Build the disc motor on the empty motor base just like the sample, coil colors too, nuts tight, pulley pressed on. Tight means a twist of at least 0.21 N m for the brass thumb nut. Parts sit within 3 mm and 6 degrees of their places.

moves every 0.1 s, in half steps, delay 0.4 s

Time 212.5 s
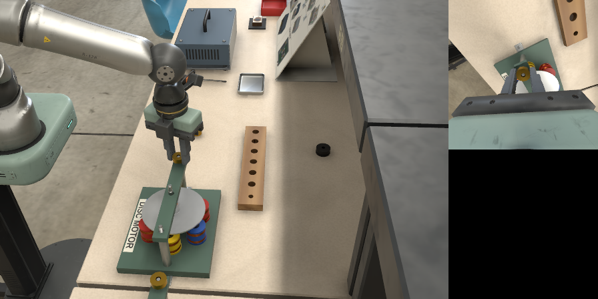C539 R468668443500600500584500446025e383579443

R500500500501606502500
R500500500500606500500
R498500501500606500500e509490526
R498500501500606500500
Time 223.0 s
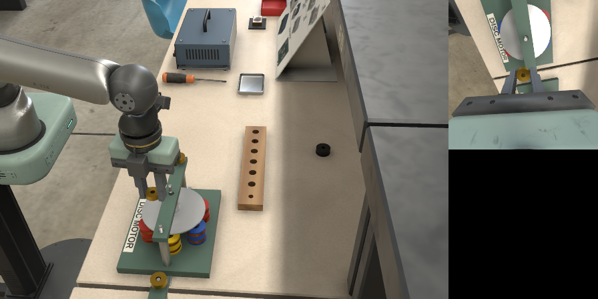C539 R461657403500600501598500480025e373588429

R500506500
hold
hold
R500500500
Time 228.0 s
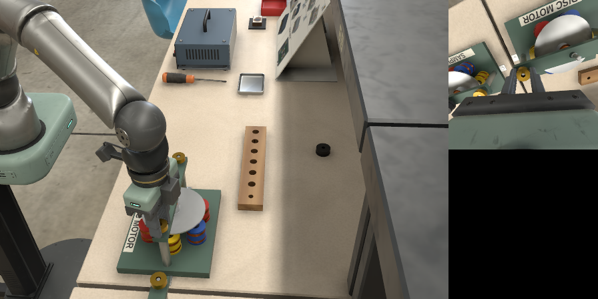C539 R463667394500600500536500593025e398581451

R500500500500404500500e482504478
R500500500500394500500
R499498498500392500500
R500498500500392500500
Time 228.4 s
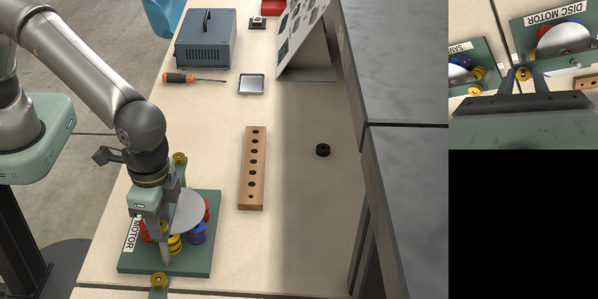C539 R463667394500600500516500599035e397581451

R502500499500392500500e481508477
R502502499500392500500
R499500498500392500500
R500500503500392500500
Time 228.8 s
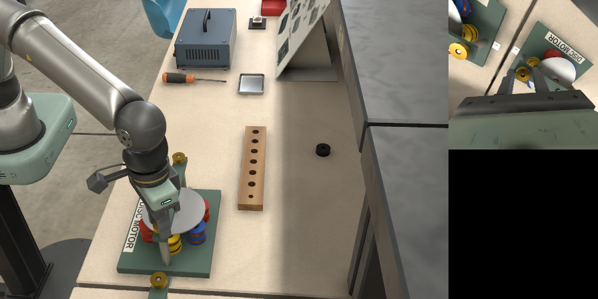C539 R463667394500600500440500580035e394582447

R500500500500392500500e483512476
R500500500500392500500
R499500498500392500500
R501500502500390500500
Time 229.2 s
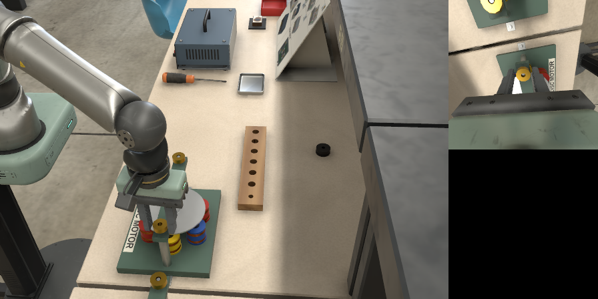C539 R463667394500600500400500510035e390583442

R500502500500392500500e484516474
R499502498500392500500
R500500500500392500500
R501500502500392500500e486518478
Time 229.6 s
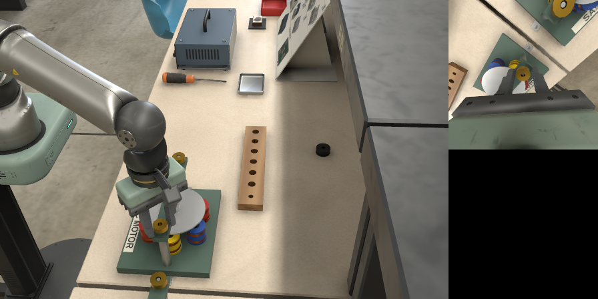C539 R463667394500600500426500433035e386586437

R500500500500392500500
R499500498500392500500
R500500500500392500500e486522478
R500500500500392500500
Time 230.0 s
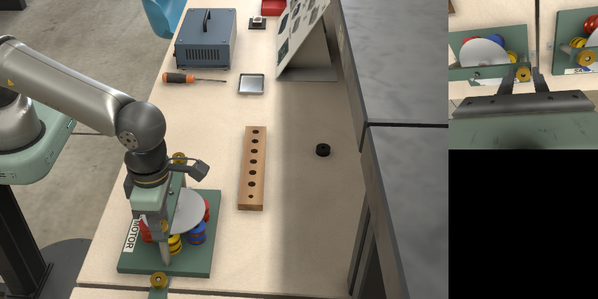C539 R463667394500600500500500400035e383589432

R500500500500392500500
R501500502499392498500e489522481
R500502500499392498500
R499502498500396500500
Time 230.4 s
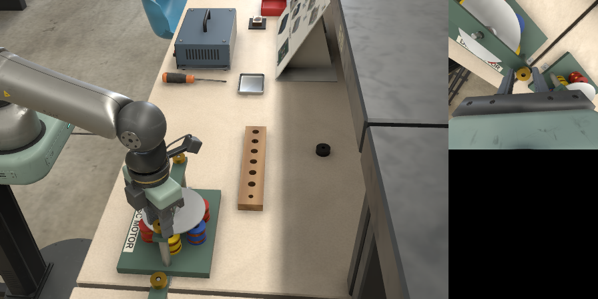C539 R463667394500600500574500432035e380593428

R501500502500420500500
R500500500500448500500e495514489
R500500500500474500500
hold
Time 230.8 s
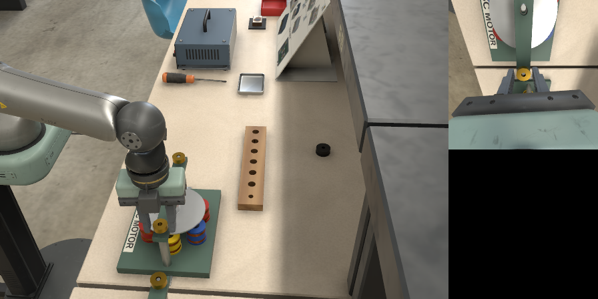C539 R463667394500600500600500508035e378598423

hold
R500500500500500500484
R500500500
hold
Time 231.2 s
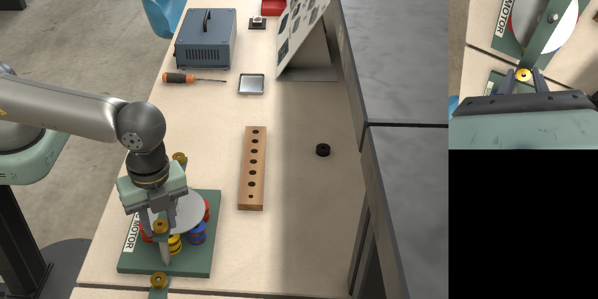C539 R463667394500600500591500541035e377601421

hold
R500500500500506500500
R500500500500536500500
R500500500500568500500
R500500500500590500500e507482513
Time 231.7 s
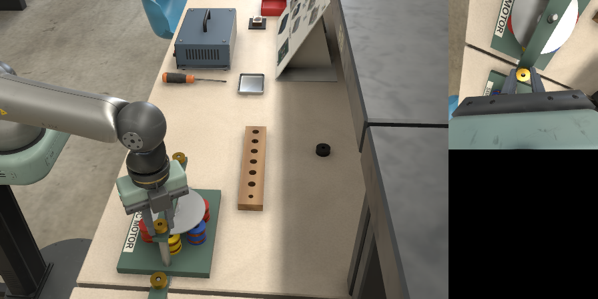C539 R463667394500600500591500541025e377601421

R500500500500602500500
R500500500500606500500
R500500500500606500500e510480517
R500500500500608500500
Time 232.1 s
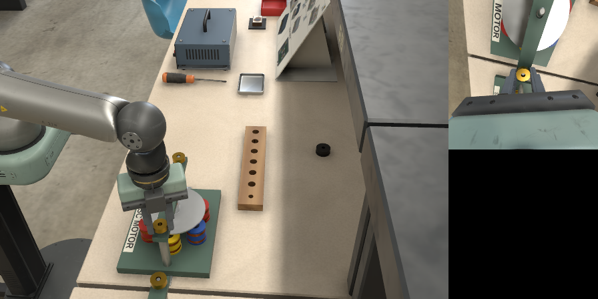C539 R463667394500600500599500516025e378599423

R500500500500608500500
R500500500500606500500
R500500500500606500500e513486518
R500500500500606500500
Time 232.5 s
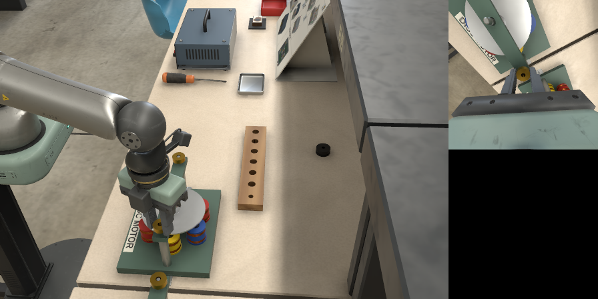C539 R463667394500600500580500440025e379594426

R500500500500608500500
R500500500500608500500
R500500500500606500500e513488518
R500500500500606500500
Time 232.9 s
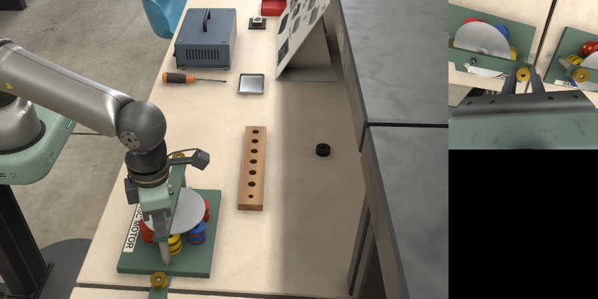C539 R463667394500600500511500401025e382590431

R500500500502606499500
R500500500500608500500
R500500500500608500500e513490518
R500500500500606500500
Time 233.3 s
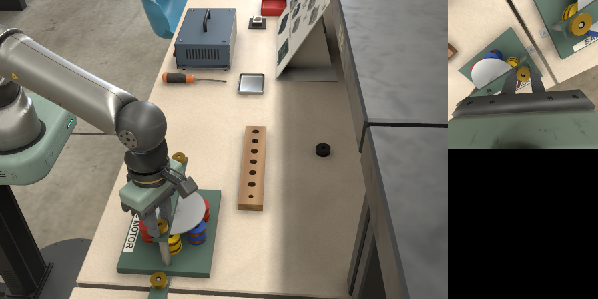C539 R463667394500600500435500424025e386587436

R500500500500606500500
R500500500500606500500
R500500500500608500500
R500500500500608500500e512494516
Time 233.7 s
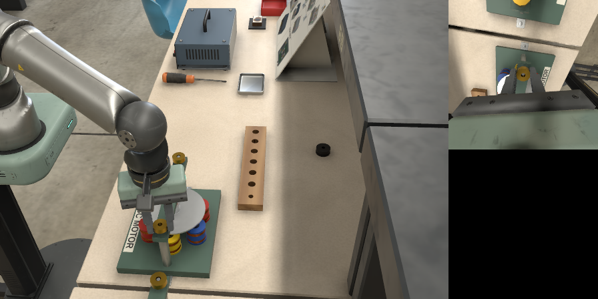C539 R463667394500600500400500496025e389584440

R500500500500606500500
R500500500500606500500
R500500500500604500500
R500500500500584500500
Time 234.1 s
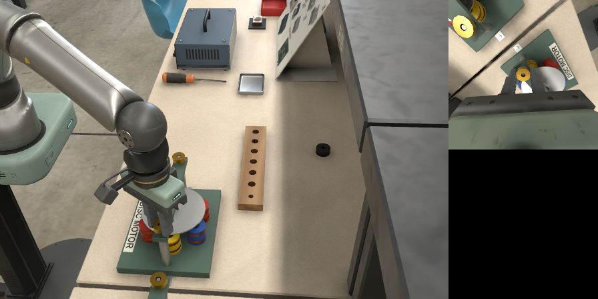C539 R463667394500600500429500571025e393582445

R500500500500560500500
R500500500500532500500e498500501
R500500500500510500500
hold
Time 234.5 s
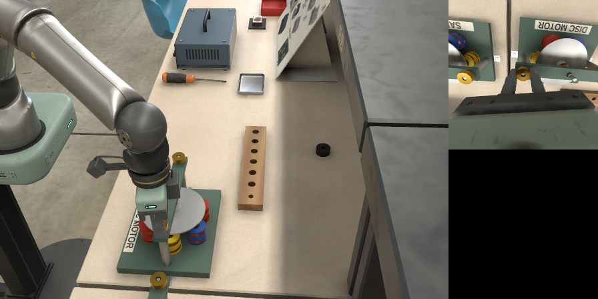C539 R463667394500600500502500600025e397581449

hold
R500500500500500500510
hold
hold
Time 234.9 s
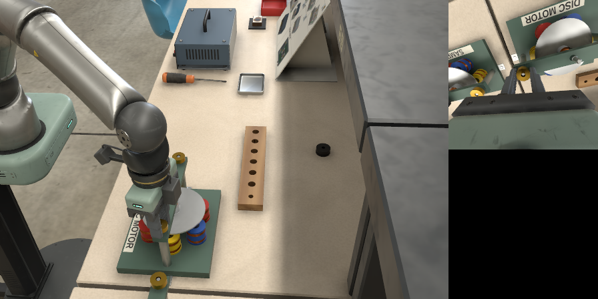C539 R463667394500600500530500595025e398581450

hold
R500500500500480500500
R500500500500442500500
R499500498500412500500
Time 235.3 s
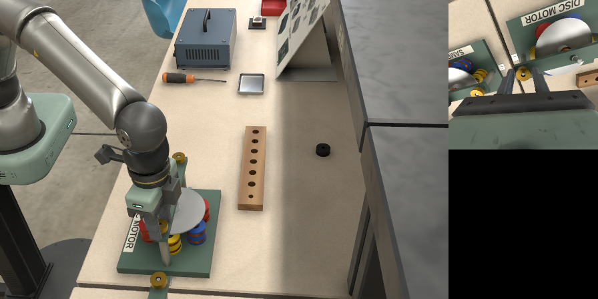C539 R463667394500600500530500595035e398581450

R500500500500398500500
R500500500500394500500e479504478
R500500500500392500500
R499500498500392500500
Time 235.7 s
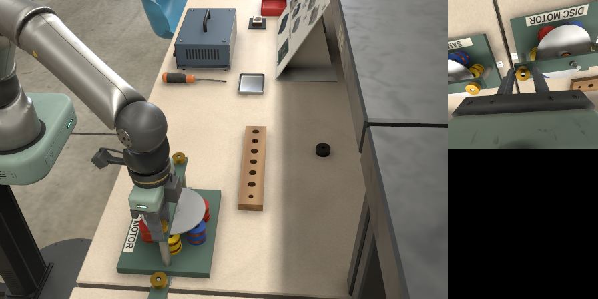C539 R463667394500600500510500599035e397581450

R501500502500392500500
R500500500500392500500e481508477
R499500498500392500500
R499500498500392500500
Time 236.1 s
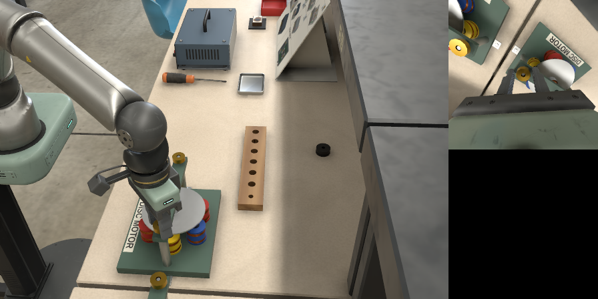C539 R463667394500600500436500577035e393582445

R501500502500392500500
R501502502500392500500e483514476
R500500500500392500500
R499500498500392500500
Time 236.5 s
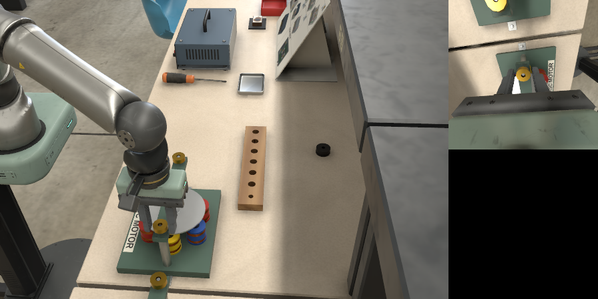C539 R463667394500600500400500504035e389584441

R500500500500392500500
R500500500500390500500e485518476
R500500500500392500500
R500500500500392500500
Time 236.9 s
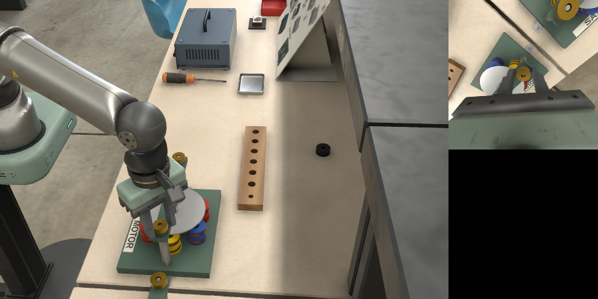C539 R463667394500600500429500429035e386586436

R501500502500392500500e486520478
R499500498498392501500
R499502498500392500500
R501500502500392500500e486524478
